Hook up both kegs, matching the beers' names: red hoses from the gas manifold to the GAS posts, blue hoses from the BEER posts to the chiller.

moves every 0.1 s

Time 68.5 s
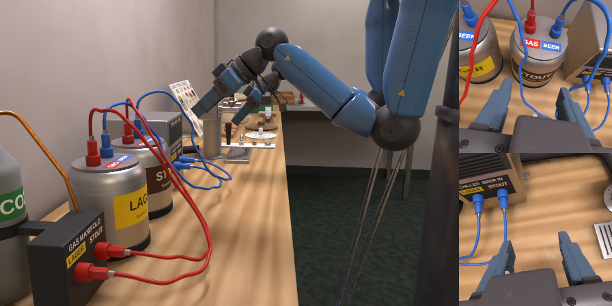C515 R504553575435575506510501599060e615533548 L482532489427567515519499598061e586534449

hold
hold
hold
hold
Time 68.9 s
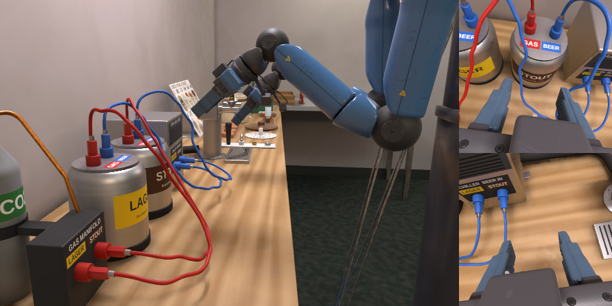C515 R504553575435575506510501599060e615533548 L482532489427566515519499598061e586534448

hold
hold
hold
hold
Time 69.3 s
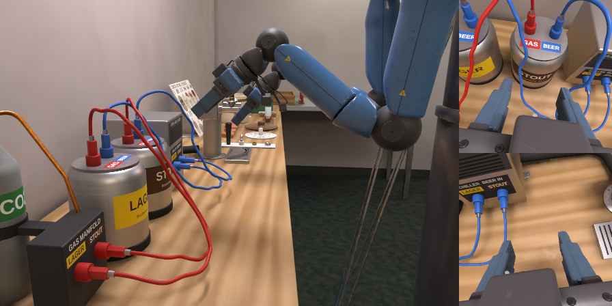C515 R504553575435575506510501599060e615533548 L482532489427566515519499598061e586534448

hold
hold
hold
hold
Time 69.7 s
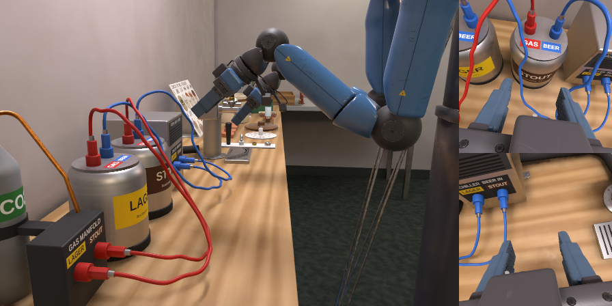C515 R504553575435575506510501599060e615533548 L482532489427566515519499598061e586534448

done
